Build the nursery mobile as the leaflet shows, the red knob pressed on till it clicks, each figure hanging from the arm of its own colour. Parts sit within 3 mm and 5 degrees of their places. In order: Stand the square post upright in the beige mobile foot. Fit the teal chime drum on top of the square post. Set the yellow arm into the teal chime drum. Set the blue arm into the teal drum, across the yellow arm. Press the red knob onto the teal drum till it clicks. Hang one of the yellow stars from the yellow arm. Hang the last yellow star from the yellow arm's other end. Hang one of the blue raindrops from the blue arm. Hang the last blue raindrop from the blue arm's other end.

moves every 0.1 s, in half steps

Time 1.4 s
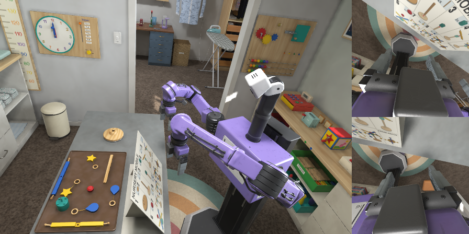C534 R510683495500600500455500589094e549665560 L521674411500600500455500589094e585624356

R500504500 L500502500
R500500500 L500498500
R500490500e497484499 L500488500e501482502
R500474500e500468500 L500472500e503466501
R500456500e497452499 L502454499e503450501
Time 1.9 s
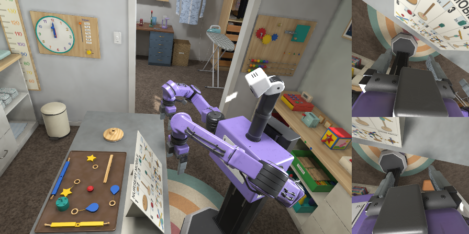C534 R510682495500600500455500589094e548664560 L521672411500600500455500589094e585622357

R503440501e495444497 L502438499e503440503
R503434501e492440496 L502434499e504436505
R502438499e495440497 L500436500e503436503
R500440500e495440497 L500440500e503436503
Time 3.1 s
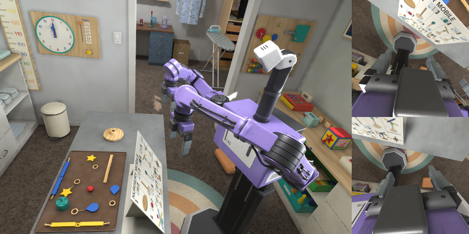C534 R510653495500600500455500589094e548637560 L521644411500600500455500589094e585595357

hold
hold
hold
hold
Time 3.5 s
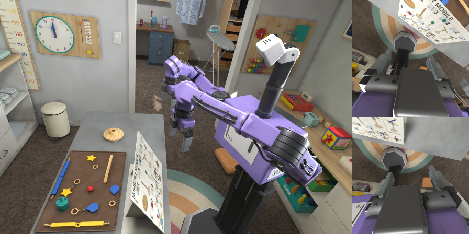C534 R510651495500600500455500589094e549632560 L521641411500600500455500589094e585591356

hold
B500500502
B500500508
B500500517
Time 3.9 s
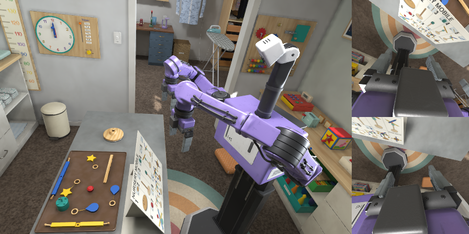C534 R509651495500600500454500589094e548632560 L521641410500600500454500589094e585591356

B500500527
L501502496 B500500536
B500500544
R501502497 B500500552
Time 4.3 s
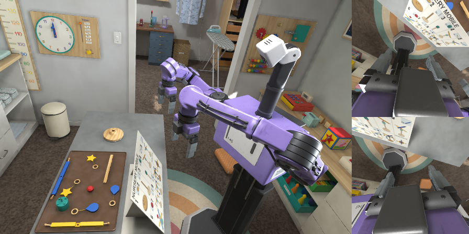C534 R505651484500600500446500584094e538632553 L525641401500600500446500584094e594591353

B500500559
B500500565
R501504497 L501500497 B500500571
B500500577
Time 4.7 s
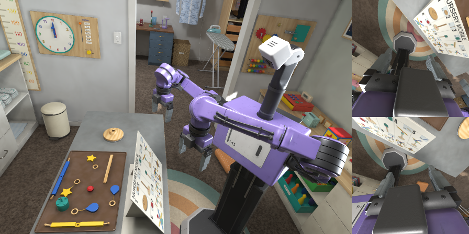C534 R501650463500600500433500574094e520632537 L534641385500600500432500574094e611591350

B500500582
L504502499 B500500585
B500500587
R500504500 B500500590
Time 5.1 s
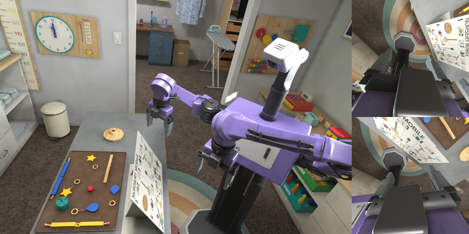C534 R500651435500600500417500556094e502632511 L551641367500600500417500556094e633591350

B500500591
B500500592
B500500590
B500500589
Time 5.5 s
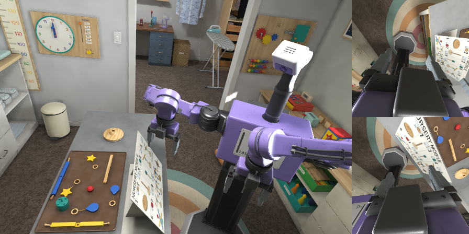C534 R507651405500600500406500534094e490633479 L573641352500600500406500534094e657591357

B500500586
B500500583
B500500578
L500502500 B500500572
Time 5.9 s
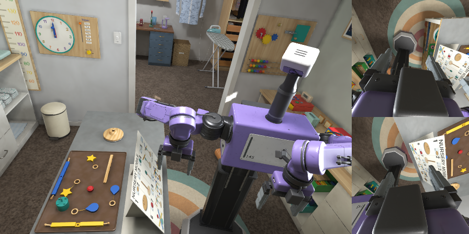C534 R519651380500600500401500512094e486633449 L596641344500600500401500511094e677591367

B500500566
R499504503 B500500560
B500500553
B500500545
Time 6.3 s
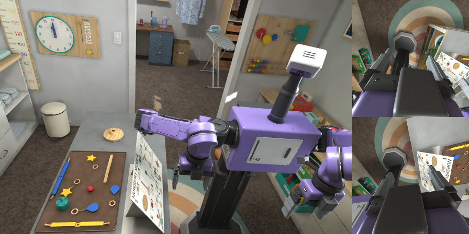C534 R532651364500600500400500494094e488632426 L614641341500600500400500494094e689591378

R499504503 L498502501 B500500537
B500500528
R497504503 B500500519
B500500510
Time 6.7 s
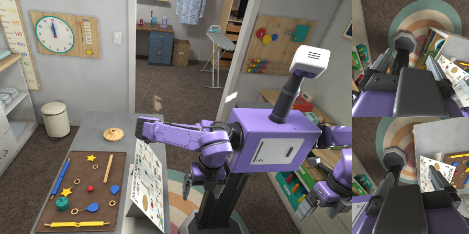C534 R540651357500600500401500486094e490632415 L623641341500600500401500486094e695591384

L496502501 B498500504
B494500500
B488500499
R497502505 B481500499
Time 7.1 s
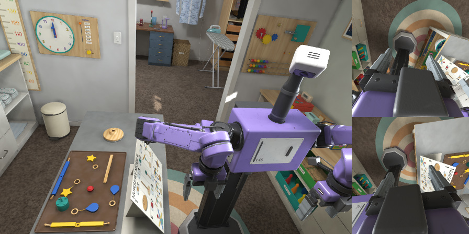C534 R540651358500600500401500485094e490632416 L623641342500600500401500485094e695591387

B474500500
B467500500
B461500500
B455500500
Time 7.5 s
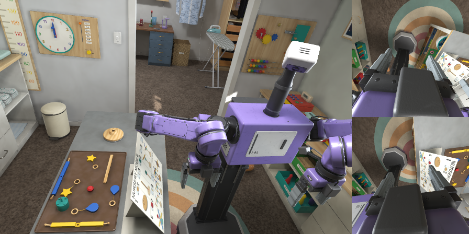C534 R537651371500600500401500485094e488632429 L621641354500600500401500485094e693591398

B450500500
B445500500
B440500500
B436500500
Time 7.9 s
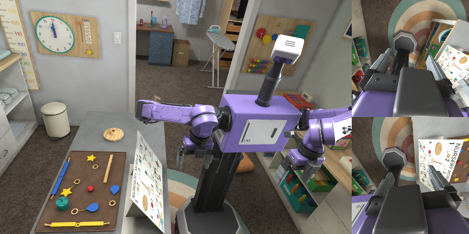C534 R534651392500600500401500485094e485632450 L618641375500600500401500485094e690591420

B432500500
B428500500
B425500500
B423500500
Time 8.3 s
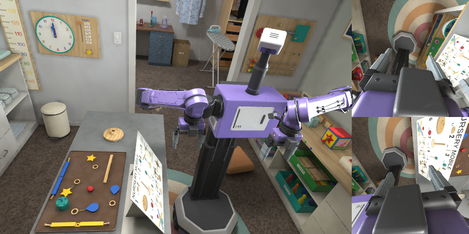C534 R530651420500600500401500485094e481632477 L614641403500600500401500485094e685591447

B422500500
B420500500
B419500500
B419500500
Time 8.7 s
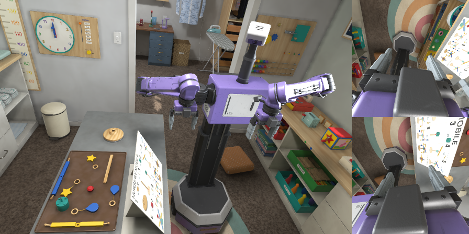C534 R525651451500600500401500485094e476632509 L609641435500600500401500485094e681591479

B420500500
B421500501
B422500501
B424500500
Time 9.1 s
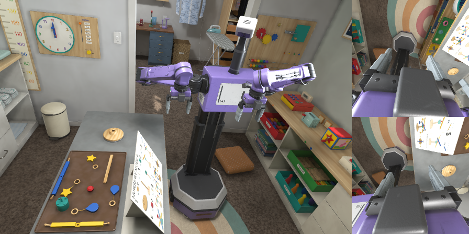C534 R521650482500600500401500485094e471632540 L604641466500600500401500485094e676591510

B427500500
L500502500 B431500500
B434500500
B438500499
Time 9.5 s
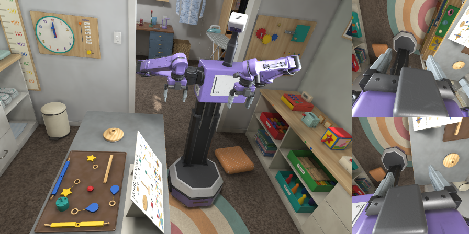C534 R517650510500600500401500485094e467632567 L600641494500600500401500485094e672591538

B443500500
B448500500
B453500500
B459500500
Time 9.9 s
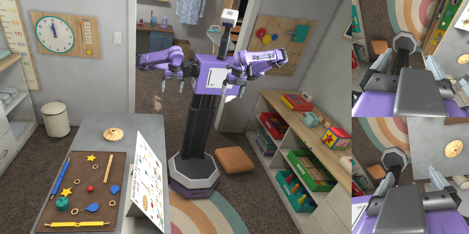C534 R513650535500600499401500485094e464633585 L596640519500600499401500485094e668592558

B466500501
B472500501
B477500500
B483500500
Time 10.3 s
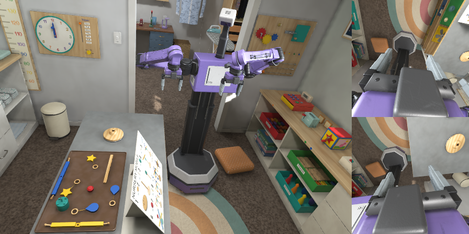C534 R512651543500600500401500485094e463633596 L596641527500600500401500485094e666592569

B490500500
B496500501
R503504484 B497500505
B493500513
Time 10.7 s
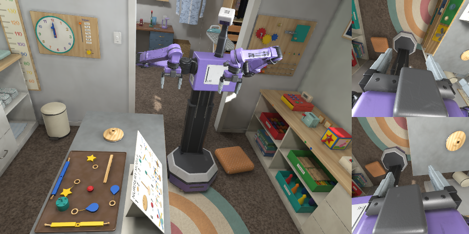C534 R511651546500600500401500485094e462633599 L595641530500600500401500485094e666592573

B488500522
R502498506 L500498506 B482499529
L502498506 B478499536
R503500497 B473499543
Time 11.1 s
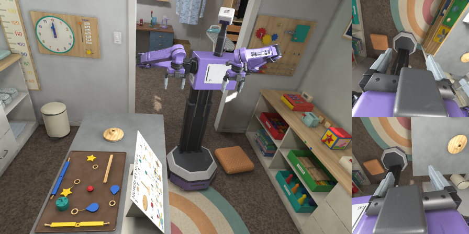C534 R517651547500600500403500478094e464633595 L602641537500600500403500477094e669592584

B470499549
B466498556
R501500497 B462498562
B458497567
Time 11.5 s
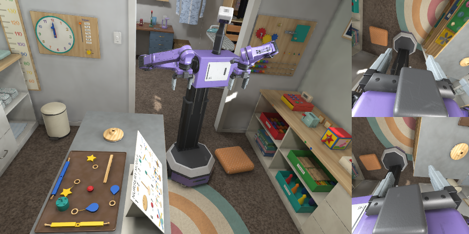C534 R530651548500600500407500463094e469633589 L615641552500600500407500463094e673592610

B455497572
L489498499 B453496577
B450496580
B448496583
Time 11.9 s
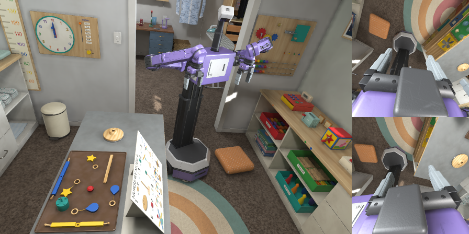C534 R548650555499600500417499444094e474633586 L630642577499600500417499444094e669592644

B446495586
R470516497 B445495589
R479520494 B444495590
L500502492 B444495589
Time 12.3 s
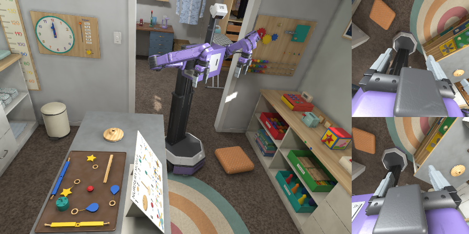C534 R559650567500600500433500426094e481632582 L633641609500600500433500426094e657591682

R504518492501498502500 B444495591
R507514496 B444495591
B445495590
B446495589
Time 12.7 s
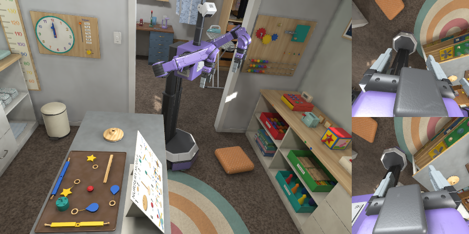C534 R570653578500600501454501411094e495632576 L632642637500600501454501411094e640591724

R509486531 B447495586
R505488515 B449495582
B451495579
B454496574
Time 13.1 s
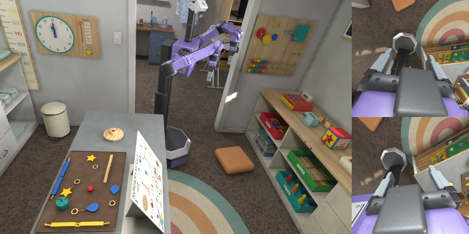C534 R580651601500600499477499403094e508632574 L626641672500600499476499403094e612591754

B457496568
B460497563
B464497559
L503500503 B467497551
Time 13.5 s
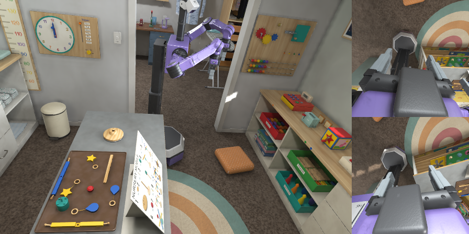C534 R582651614500600500495500400094e517632576 L615641693500600500495500400094e586591771

B471498545
R499502490 B475498535
B480498528
B484498522
